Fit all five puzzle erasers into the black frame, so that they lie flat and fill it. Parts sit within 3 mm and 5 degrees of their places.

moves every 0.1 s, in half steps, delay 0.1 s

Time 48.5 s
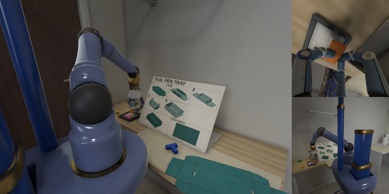C518 R480597471500600499573499432011t500478633i507506632m493506633e443490413

R506508503502502499500
hold
R502500499
Rt500508495i499494498m501493497
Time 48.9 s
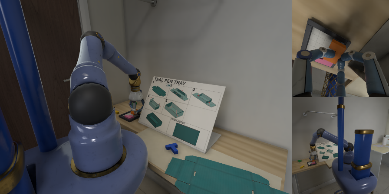C518 R481599472500600500572500431011t500478633i507506632m493506633e444493414

hold
hold
R501500497
hold
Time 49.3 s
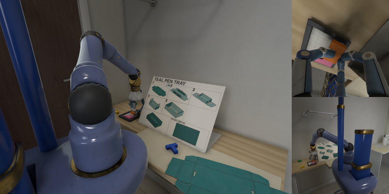C518 R481599472500600500572500431011t500478633i507506632m493506633e444493414

hold
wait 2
R501504497500498500500
R500508496
R498510497
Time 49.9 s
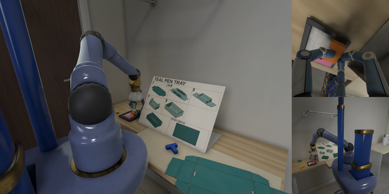C518 R481600472500600500573500431011t500478633i507506632m493506633e444493414

R499510498
R498510501
R497508499
R497508499
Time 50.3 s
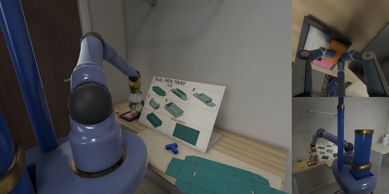C518 R481602472500600500573500432011t500478633i507506632m493506633e444494415

R497508499
R500508500
R503508498
R503506498
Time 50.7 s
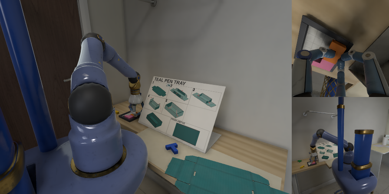C518 R481604471500600500573500432011t500478633i507506632m493506633e444495415

R502504499
hold
R500500500
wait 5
R502498499t500508496i499496498m502496498
Rt500504498i500497499m501497499
Rt500499500i501500500m499500500
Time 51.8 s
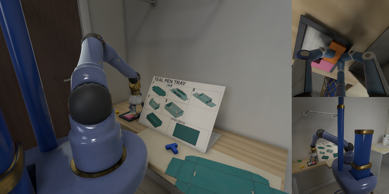C518 R481604471500600500573500432011t500478632i507506632m493506633e444495416

R502498499i501501500m499501500
R500494500t500498500i502501500m498501500
R497488499t500498500i502502500m498502500
R486470492t500496500i504502500m496502500
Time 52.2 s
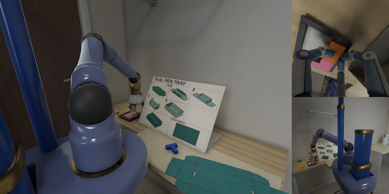C518 R481604471500600500573500431015t500476633i508507632m491507633e444495415

R471456482500502500500t500492501i513507500m487507500
R447466459500506500500t500490504i517508501m483509500
R431482436498510501500t500493503m485507500
R459492413498512501500t500497501i509504500
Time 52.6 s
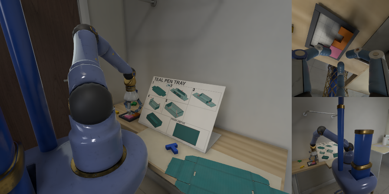C518 R472597465500600501571500429040t500466635i522513633m479514633e440487410

R501496396500514500500t500502498
R536500394500516500500
R557502398498518501500t500503498e527464475
R572502404496518500500
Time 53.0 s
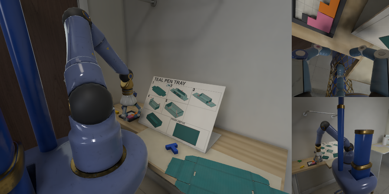C518 R474596443500600501563501422048t500467634i527516632m473516633e438476399

R578502407497520499500
R583502411497520499500
R585500415497520499500
R587500418497518499500
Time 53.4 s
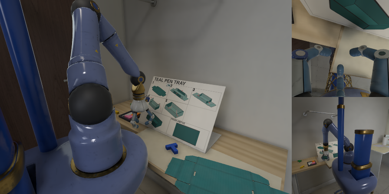C518 R491597424500600500550501414047t500469633i528516632m472516633e448469396

R588500420499518498500
R590502419499516498500
R587502418500514500500e566500499
R585504419497514499500e565506502
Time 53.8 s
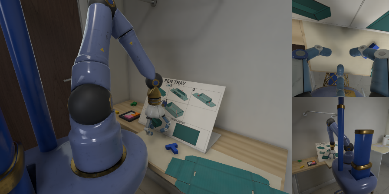C518 R509597406500600501539501408047t500469633i528516632m472516633e463467395

R578508428497512499500e567508501
R561514445e561512502
R540520461e546514504
R519514480499502498500
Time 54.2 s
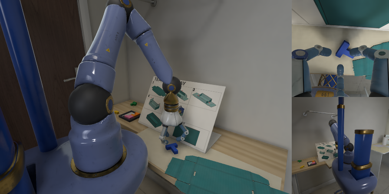C518 R524599392499600500533500406047t500469633i528516632m472516633e478468395

hold
R500500500
R500500500
R500502500t500501500i498499501m502499500
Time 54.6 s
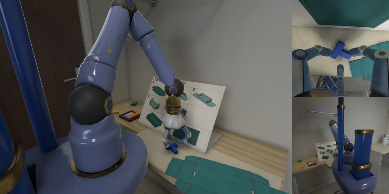C518 R526600391500600500532500405047t500469633i528516632m472516633e481470395

R496514500t500504500i496497501m504498500
R491526500i496497500m505497500
R493528499i495497500m505497500
R497522499t500505500i495497500m505497500
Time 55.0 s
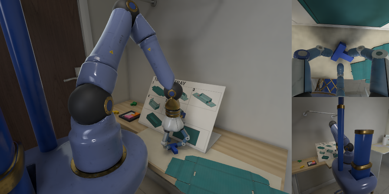C518 R525604391500600500532500405039t500472633i524514633m476514633e483471396

R498512501t500506500i495497500m505497500
Ri495497500m505497500
Rt500503500i495497500m505497500
Rt500503500i495497500m505497500
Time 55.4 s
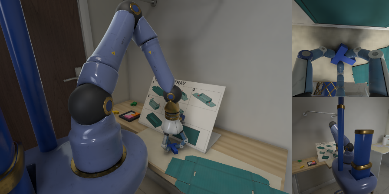C518 R524607391500600500532500405027t500478633i519510633m482510633e485473397

Rt500499499i499500499m505497499
Rm505497499
Rt500502498i496498497m502499498
Rt500505498i493496496m503498497
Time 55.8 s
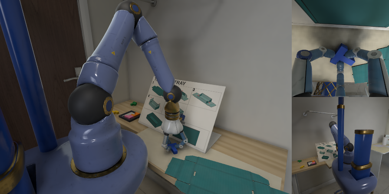C518 R524607391500600500532500405023t500477633i517510633m486508633e485473397

Ri494496498m502499498
Ri494496497m504498497
hold
hold
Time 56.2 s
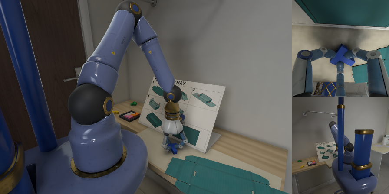C518 R524607391500600500532500405022t500479632i516510633m486508632e485473397

Ri495495496
hold
hold
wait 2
R494472506
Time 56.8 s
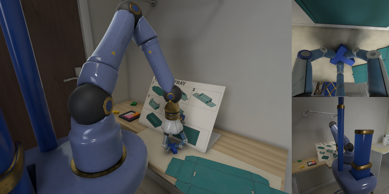C518 R524607391500600500532500405021t500479632i516509633m486508632e485473397

R483446519500498500500
R459444544500494500500t500504498i494496496m505498497
R436458569500490500500t500505498i493495496
R421476584500486500500i493495495m506497496
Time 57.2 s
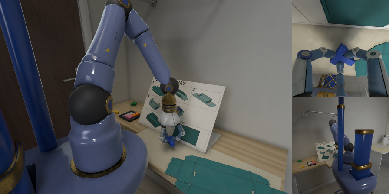C518 R520598396500600500534500406021t500479632i516509633m486508632e475467394

R417490589500484500500i492494495m507497496
R414496591500482500500
R413498589501480502500i493495496m506497497e431514512
R414500588501480502500i492494495m506497496
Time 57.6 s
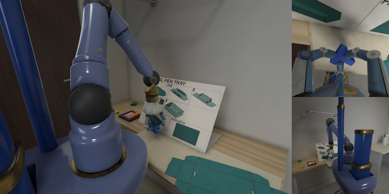C518 R502595414501600500545499411021t500479632i516509633m486508632e458467394

R415498590501478502500
R415498590501478502500
R418496590501478502500
R428498596501480502500
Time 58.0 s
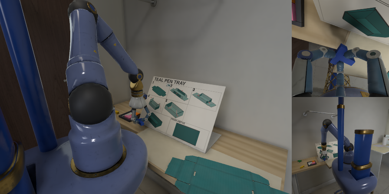C518 R484594434500600499558499419021t500479633i516509633m486508632e444471397

R437500603503480501500
R444502608503482501500
R452502610503484501500
R458508609501486502500e488562544
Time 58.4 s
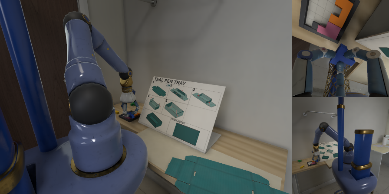C518 R470594455501600499570499428021t500479633i516509633m486508632e436480402

R466514598501488502500e495564544
R476522571e501552534
R488526544
R497518520
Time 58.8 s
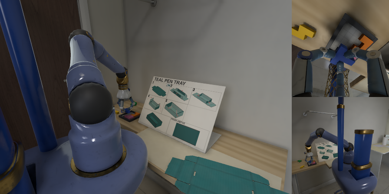C518 R462597475501600498575499434021t500479633i516509633m486508632e435493412

Ri493495495
R502498499503498501500t500504498i494495496m504498497
hold
hold
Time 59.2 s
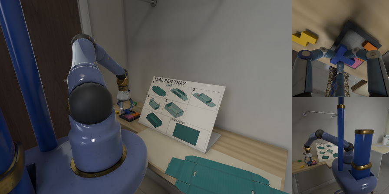C518 R461599478500600500576500435021t500479633i516509633m486508632e435495413

R500500500
R500502500500502500500
R502506499
R502508499500502500500
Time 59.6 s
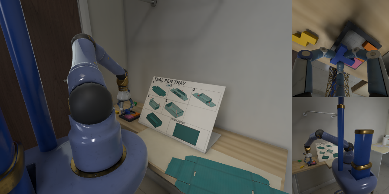C518 R461600478500600500575500434021t500479633i516509633m486508632e435495413

R500510500
R500510500
R502510499
R503508498
